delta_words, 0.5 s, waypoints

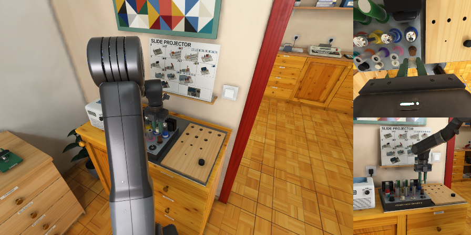R -95 535 652, 1 100 0, 89 -1 -46, 22. Base. Camera 689, 0 58 81, 100 0 0

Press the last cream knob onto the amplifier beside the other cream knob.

R left 90 down 35 near 7 tipaway 0 close 21 B500500500
